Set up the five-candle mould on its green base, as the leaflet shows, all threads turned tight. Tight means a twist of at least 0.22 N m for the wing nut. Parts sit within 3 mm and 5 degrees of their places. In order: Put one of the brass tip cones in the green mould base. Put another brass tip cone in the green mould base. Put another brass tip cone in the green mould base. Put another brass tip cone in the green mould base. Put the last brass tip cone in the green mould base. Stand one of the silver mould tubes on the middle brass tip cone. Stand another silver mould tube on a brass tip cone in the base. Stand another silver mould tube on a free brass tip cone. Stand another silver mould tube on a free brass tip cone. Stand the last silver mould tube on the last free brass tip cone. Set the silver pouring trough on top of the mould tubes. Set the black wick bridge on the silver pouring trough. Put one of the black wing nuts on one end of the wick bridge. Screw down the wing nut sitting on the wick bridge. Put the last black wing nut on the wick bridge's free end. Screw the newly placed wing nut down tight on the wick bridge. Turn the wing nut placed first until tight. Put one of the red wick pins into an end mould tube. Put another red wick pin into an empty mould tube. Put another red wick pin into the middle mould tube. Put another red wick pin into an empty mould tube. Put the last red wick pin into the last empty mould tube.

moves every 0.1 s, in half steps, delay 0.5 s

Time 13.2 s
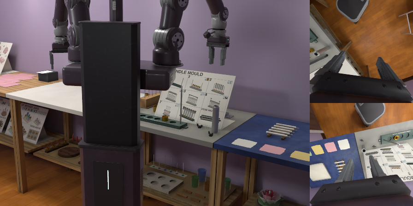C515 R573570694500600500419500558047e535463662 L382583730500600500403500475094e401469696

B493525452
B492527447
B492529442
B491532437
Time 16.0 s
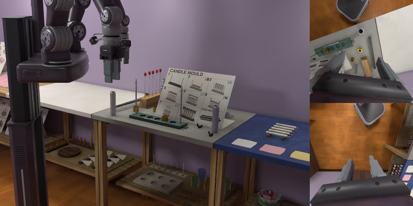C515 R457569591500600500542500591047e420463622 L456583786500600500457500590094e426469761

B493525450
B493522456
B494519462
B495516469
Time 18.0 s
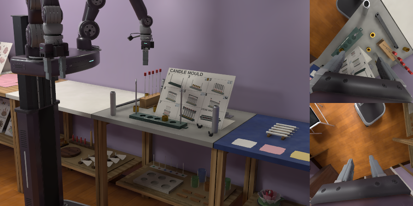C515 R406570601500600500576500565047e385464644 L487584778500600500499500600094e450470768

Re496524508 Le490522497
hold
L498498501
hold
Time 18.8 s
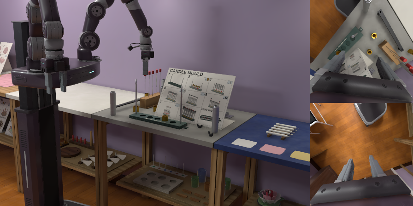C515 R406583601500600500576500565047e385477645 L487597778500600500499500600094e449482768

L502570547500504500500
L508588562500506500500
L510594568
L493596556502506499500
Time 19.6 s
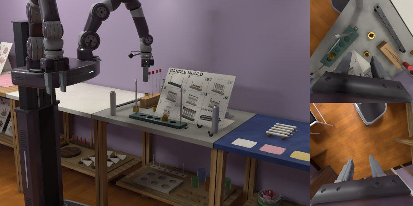C515 R406583601500600500576500565047e385477645 L488614789499600499502501600057e462496780

Re500502500 L451560503e513552536
L471542505502502499500e511538527
L484526505e506526521
L492512503e503512510
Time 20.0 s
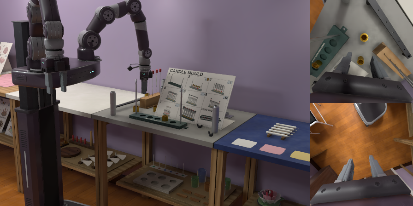C515 R406583601500600500576500565047e385477645 L483631796499600499506501600057e467507787

Le501504504
hold
hold
L500508500
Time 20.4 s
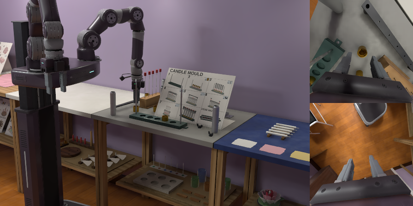C515 R406583601500600500576500565047e385477645 L473645796500600500508500600057e469519794

L500522500
L500536500
L499542498499500498500
L500534500
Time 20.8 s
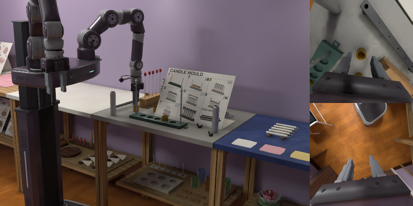C515 R406583601500600500576500565047e385477645 L473646797500600500508500600057e470520795

L500522500
L497510500
hold
hold
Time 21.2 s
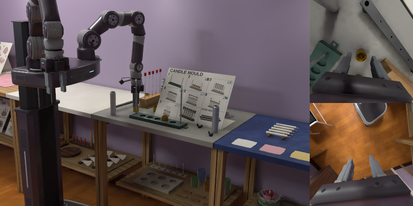C515 R406583601500600500576500565047e385477645 L473651797500600500508500600057e471524795

L500498500
L500498500500502500460
L500498500500502500460
L497498500500500500460
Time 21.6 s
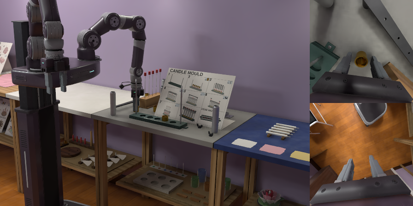C515 R406583601500600500576500565047e385477645 L473656797500600500508500600057e472530797

hold
hold
hold
hold
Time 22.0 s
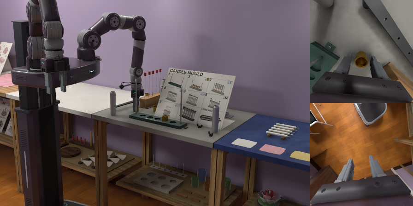C515 R406583601500600500576500565047e385477645 L473656797500600500508500600040e472530797

hold
L500484500
L502470499
L508460494502498503500
L514454489503496508500
L520448484503494508500
L519458482503494508500
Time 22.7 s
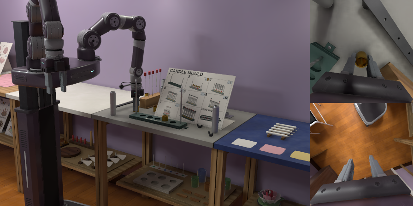C515 R406583601500600500576500565047e385477645 L473656797500600500508500600035e472530797

L516472482504496505500
L514480482504496505500
L515478483
Re500502500 L515478483504496505500e506484469
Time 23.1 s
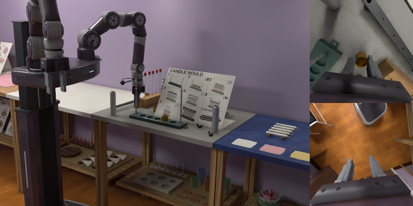C515 R405583601500600500576500565047e385477645 L475649796498600501507499600035e473522793

L518478484504496505500e500486467
L515476478504496505500
L516464475502496503500
L515472458502498503500
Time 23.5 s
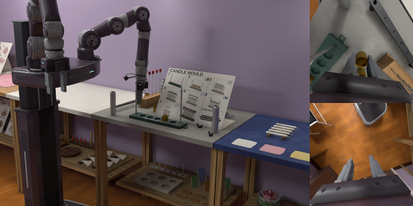C515 R406583601500600500576500565047e385476644 L478642791494600504503496600035e479515787

L517474431506500501500
L517486415506504498500
L509512421499506493500
L501536433493506491500
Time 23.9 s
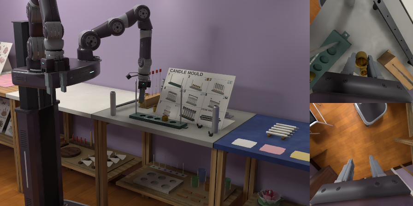C515 R406583601500600500576500565047e384477645 L482638787491599507501493600035e479512780

Re503494495 L495546448490506490500e498544471
L490550465487506490500
L485550471485506491500
L481546476
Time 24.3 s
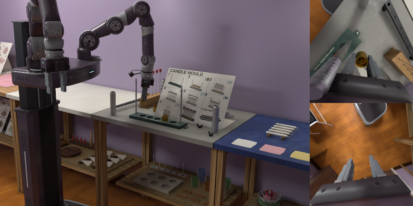C515 R406583601500600500576500565047e384477645 L485635776491599510502490599035e480509768

L487524490495504497500
R498498501 L494510499
L498506501
hold
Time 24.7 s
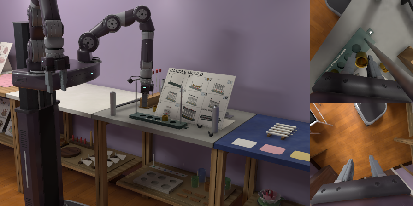C515 R406582601500600500576500565047e384476645 L487642765497600505506495600035e480516762

hold
L497496500
hold
hold
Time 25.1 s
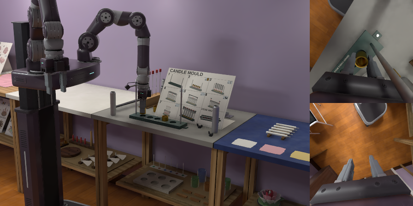C515 R405583601500600500576500565047e385477645 L484649762500600500509500600035e475523761

hold
hold
hold
L497502500
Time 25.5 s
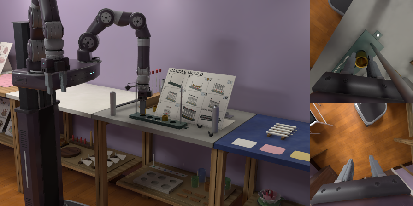C515 R406583601500600500576500565047e385477645 L484650762500600500508500600035e475524761

L499504498
L499506498
L500508500
L498510501
L498512501
L497512500
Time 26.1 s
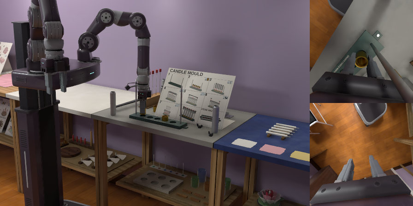C515 R406583601500600500576500565047e385477645 L484650762500600500508500600035e475524761

L497510500
hold
L498502501
hold
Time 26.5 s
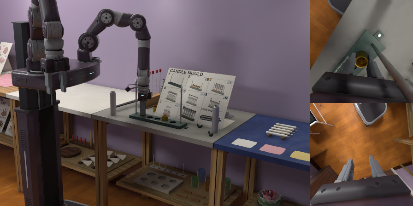C515 R406583601500600500576500565047e385477645 L484653762500600500508500600035e476527761

hold
L498502501500500500513
hold
hold
